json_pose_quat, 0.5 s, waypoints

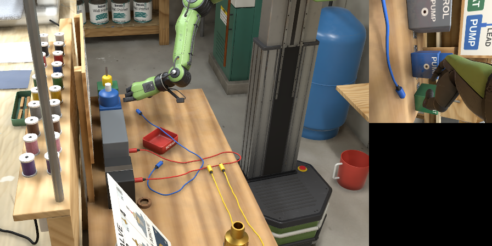R 35 -707 71, -73 -29 -62, 31 -95 8, 12, tips 17 28 106, 17 66 108, 7 44 75, -10 40 66. Base. Camera 1568 -997 949, -80 26 -53, 29 96 2
{"arm": {"position": [0.035, -0.707, 0.071], "rotation": [0.104, 0.893, 0.124, -0.420], "gripper": 0.012, "thumb": [0.017, 0.028, 0.106], "index": [0.017, 0.066, 0.108], "middle": [0.007, 0.044, 0.075], "ring": [-0.010, 0.040, 0.066]}, "base": [0.000, 0.000, 0.000]}

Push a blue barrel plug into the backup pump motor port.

{"arm": {"position": [0.033, -0.701, 0.059], "rotation": [0.090, 0.898, 0.119, -0.413], "index": [0.017, 0.067, 0.108], "middle": [0.007, 0.043, 0.074]}}
